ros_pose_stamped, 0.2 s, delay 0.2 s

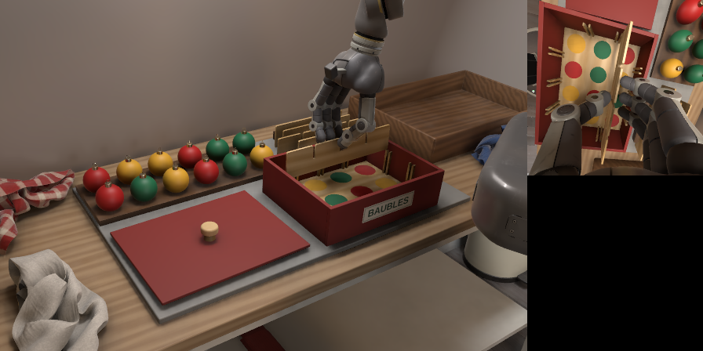R 483 -189 144, 13 17 -98, 95 -30 8, 13, tips 0 -19 176, 30 17 178, 0 17 178, -30 17 178. Base. Camera 92 783 628, 44 -75 -49, -86 -52 3
pose: {position: {x: 0.4827, y: -0.1889, z: 0.1435}, orientation: {x: -0.798, y: -0.592, z: -0.107, w: 0.030}}
gripper: {position: 0.0127}
thumb: {thumb_x: 0.0000, thumb_y: -0.0191, thumb_z: 0.1758}
index: {index_x: 0.0303, index_y: 0.0167, index_z: 0.1779}
middle: {middle_x: 0.0000, middle_y: 0.0169, middle_z: 0.1779}
ring: {ring_x: -0.0303, ring_y: 0.0169, ring_z: 0.1779}
base: {forward: 0.0000, left: 0.0000, turn_left: 0.000}

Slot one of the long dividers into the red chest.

pose: {position: {x: 0.4831, y: -0.1859, z: 0.1423}, orientation: {x: -0.837, y: -0.540, z: -0.086, w: 0.006}}
thumb: {thumb_x: 0.0000, thumb_y: -0.0197, thumb_z: 0.1759}
index: {index_x: 0.0303, index_y: 0.0166, index_z: 0.1778}
middle: {middle_x: 0.0000, middle_y: 0.0172, middle_z: 0.1784}
ring: {ring_x: -0.0303, ring_y: 0.0166, ring_z: 0.1784}
